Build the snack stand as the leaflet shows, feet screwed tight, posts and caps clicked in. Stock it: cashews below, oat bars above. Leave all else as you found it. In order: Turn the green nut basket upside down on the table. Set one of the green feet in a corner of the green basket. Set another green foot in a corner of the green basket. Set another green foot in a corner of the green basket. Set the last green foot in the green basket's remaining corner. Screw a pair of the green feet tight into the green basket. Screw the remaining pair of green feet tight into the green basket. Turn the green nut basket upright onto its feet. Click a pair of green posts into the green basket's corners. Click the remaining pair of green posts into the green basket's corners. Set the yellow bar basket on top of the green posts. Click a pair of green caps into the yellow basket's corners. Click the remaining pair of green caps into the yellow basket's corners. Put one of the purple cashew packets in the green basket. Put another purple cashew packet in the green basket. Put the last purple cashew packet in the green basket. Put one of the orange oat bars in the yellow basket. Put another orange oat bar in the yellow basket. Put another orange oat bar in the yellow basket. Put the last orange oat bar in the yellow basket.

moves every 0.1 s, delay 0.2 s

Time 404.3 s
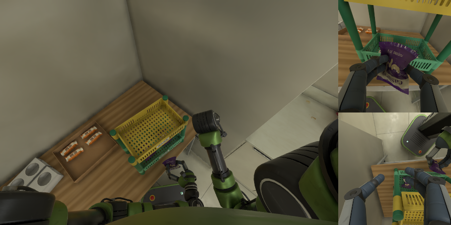C559 R542679323500600500434500425044t500469646i512530646m488530647e558658236 L505720296437532571574500567027t500520646i512479647m488473646e452659237

hold
hold
hold
hold
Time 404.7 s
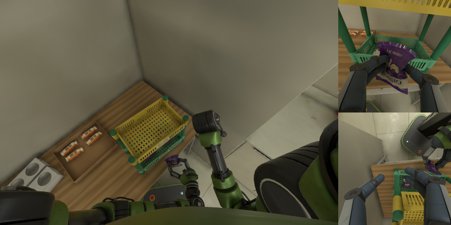C559 R542679323500600500434500425044t500469646i512530646m488530647e558658236 L506720297438531572576500565027t500520646i512479647m488473646e453659237

L499500500
L498500500
hold
hold
hold
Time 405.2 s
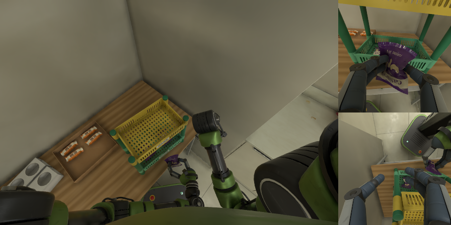C559 R542679323500600500434500425044t500469646i512530646m488530647e558658236 L505720297438531572576500565027t500520646i512479647m488473646e452659237

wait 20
L494498505504500503500
L488495513508500507500
L480494523512500511500
L474493530515501513500
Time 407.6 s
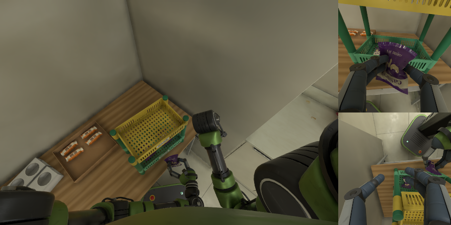C559 R542679323500600500434500425044t500469646i512530646m488530647e558658236 L504719298438529573576500565027t500520646i512479647m488473646e452659237

L469495535516501513500
L467496537515501512500
L467499538513500511500
L467502537510500509500
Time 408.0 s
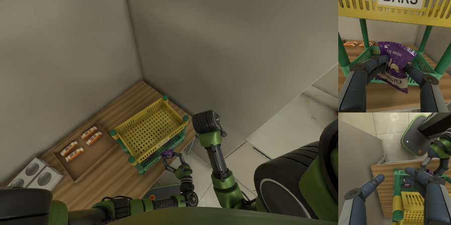C559 R542679323500600500434500425044t500469646i512530646m488530647e558658236 L496717308435508576576500565027t500520646i512479647m488473646e453659239

L468507537
L469511535501500501500
L472517531494500495500
L476520526489501490500
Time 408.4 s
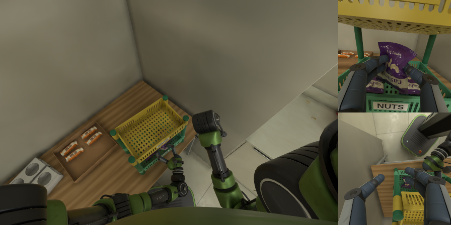C559 R542679323500600500434500425044t500469646i512530646m488530647e558658236 L486718320435495576576500565027t500520646i512479647m488473646e454659241

L482522519485501486500
L488521513482501485500
L493521507481500484500
L496520503480500483500
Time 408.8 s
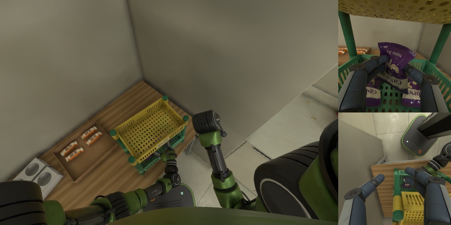C559 R542679323500600500434500425044t500469646i512530646m488530647e558658236 L478725329435510576576500565027t500520646i512479647m488473646e448659239

L498519501480500483500
L499518500480500483500
L500518499481500483500
L501517498481500484500
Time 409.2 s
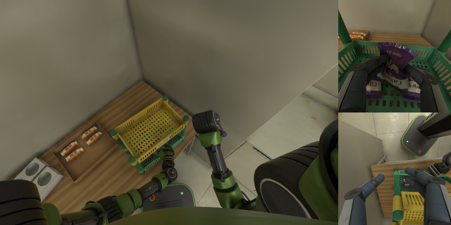C559 R543679323500600500434500425044t500469646i512530646m488530647e558658236 L477732330440538570576500565027t500520646i512479647m488473646e442660235

L501515498483501485500
L502512498486501488500t500499500
L501507499491500492500t500505500i500496500m500497500
Lt500516500i500486500m500489500
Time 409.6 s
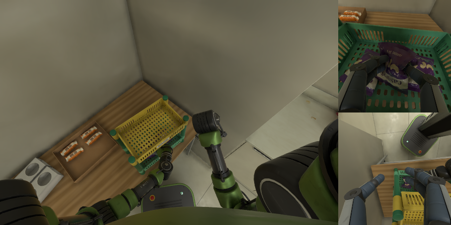C559 R543679323500600500434500425044t500469646i512530646m488530647e559658236 L477738330448561560576501565027t500520646i512479647m488473646e440660233

L500501499t500522500i500480500m500485500
L500500499500500499500t500518500i500483500m500487500
hold
Lm500495500
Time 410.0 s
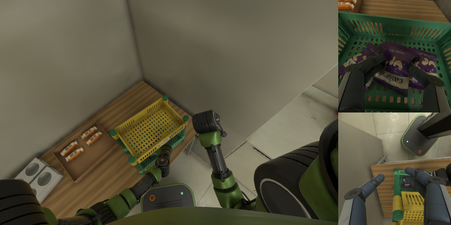C559 R543679323500600500434500425044t500469646i512530646m488530647e559658236 L477740330452567556576501565057t500537646i512464647m488463647e440660232

Lm500496500
L500499499501500501500
L500497499503500503500m500497500
L500493499507500506500
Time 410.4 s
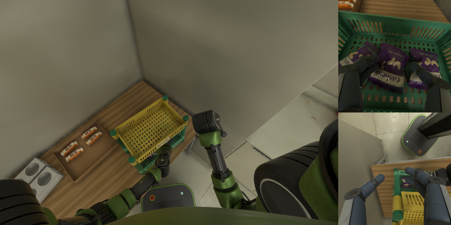C559 R543679323500600500434500425044t500469646i512530646m488530647e559658236 L478740330452567556576500565069t500543646i512458647m488457647e440660232

L499489500512500510500
L498485500515500513500m500501500
L499483500518500515500
L500481500519500515500
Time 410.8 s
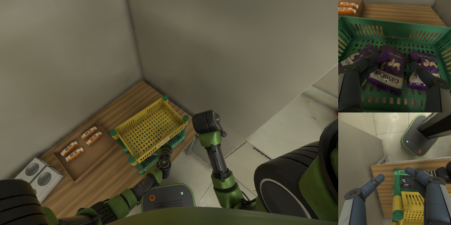C559 R543679323500600500434500425044t500469646i512530646m488530647e559658236 L477737330447559561576500565070t500544646i512458647m488455647e440660233

L501481499519500516500
L502481498519500516500
L503480496519500516500
L505479494519501516500
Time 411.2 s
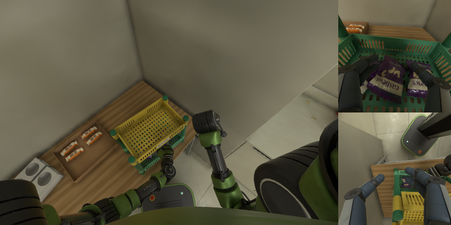C559 R543679323500600500434500425044t500469646i512530646m488530647e559658236 L477731330439536571576501565070t500544646i512458647m488456647e444660237

L508478490519501515500
L513477484518500515500
L519477476515500512500
L525479469511500508500
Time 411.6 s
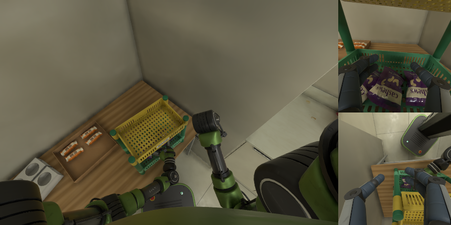C559 R542679323500600500434500425044t500469646i512530646m488530647e558658236 L478724328436509576576501565070t500544646i512458647m488456647e450659240

L529483463504500503500
L532488460498500498500
L534493458492499494500
L534498457488499490500
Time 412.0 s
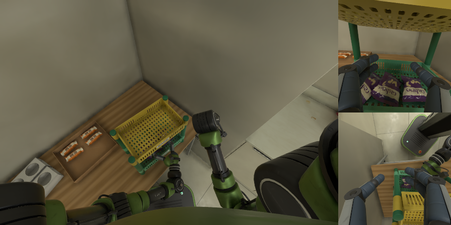C559 R542679323500600500434500425044t500469646i512530646m488530647e558658236 L487717319436496576577500564070t500544646i512458647m488456647e453659240

L534502457485500488500
L533505459484500486500
L528506465485500487500
L522505472487500489500
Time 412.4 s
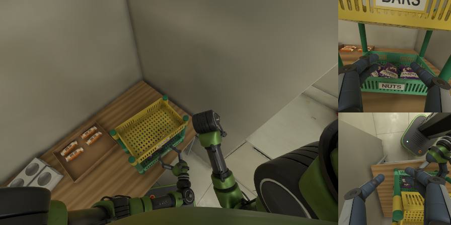C559 R542679323500600500434500425044t500469646i512530646m488530647e558658236 L498717306436512576576500565070t500544646i512458647m488456647e452659238

L514504482491500493500
hold
hold
hold
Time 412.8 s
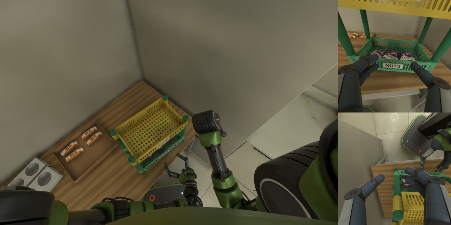C559 R542679323500600500434500425044t500469646i512530646m488530647e558658236 L505719298438529573577500564070t500544646i512458647m488456647e452659237

hold
L498498493499494492500t500498500i500502500m500503500
L495497485497487483500t500497500
L491495477495479472500t500498500
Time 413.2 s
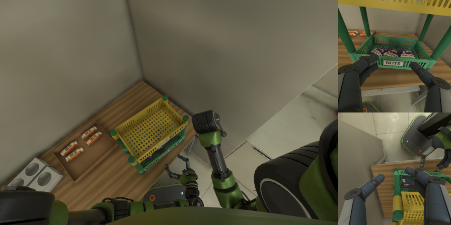C559 R542679323500600500434500425044t500469646i512530646m488530647e558658236 L505720297438531573576500565070t500544646i512458647m488457647e452659237

L487494471495473464500t500497500i500503500m500503500
L484492469495469459500t500500499i500501500m500501500
L480491469496467458500
L477490471497466457500t500501500
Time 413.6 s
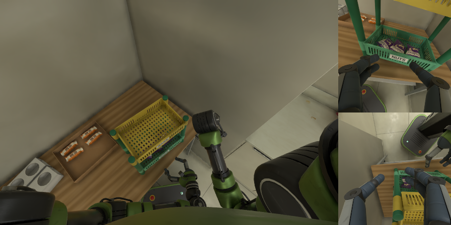C559 R542679323500600500434500425044t500469646i512530646m488530647e558658236 L502719290437553556557483580064t500541646i512460647m488460647e447660236

L474489473499465458500
L471489475500464458500
L468488477502463459500
L466488480503463460500
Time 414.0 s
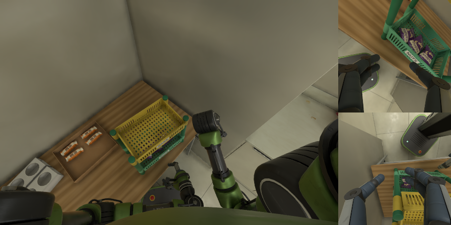C559 R542679323500600500434500425044t500469646i512530646m488530647e558658236 L496717280453582533511468594065t500542646i512460647m488460647e434659235

L464488482504462461500
L463488484505461462500
L461487486506460463500
L460486488507460464500
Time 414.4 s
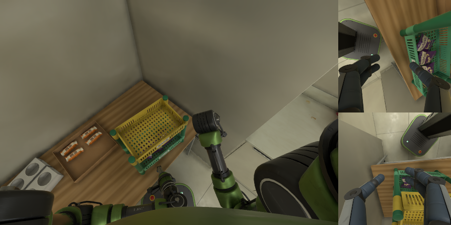C559 R543679323500600500434500425044t500469646i512530646m488530647e559658236 L486713273483596523459472587065t500542646i512460647m488460647e415655232

L459486491508459464500
L459486493508458465500
L458486495509457467500
L458486497509456468500
